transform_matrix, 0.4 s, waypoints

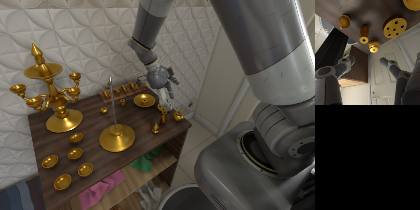R 446 -7 146, -34 -36 -87, 70 -71 3, 67, tips 0 -46 176, 30 124 157, 0 44 178, -30 124 157. Base. Camera 57 399 571, 59 -50 -63, -59 -80 8
matrix: 0.631 0.700 -0.335 0.446 0.601 -0.714 -0.359 -0.007 -0.491 0.026 -0.871 0.146; gripper: 0.067; thumb: 0.000 -0.046 0.176; index: 0.030 0.124 0.157; middle: 0.000 0.044 0.178; ring: -0.030 0.124 0.157
base: 0.000 0.000 0.000

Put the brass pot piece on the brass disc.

matrix: 0.676 0.647 -0.352 0.432 0.554 -0.761 -0.337 -0.064 -0.486 0.032 -0.873 0.077; index: 0.030 0.124 0.158
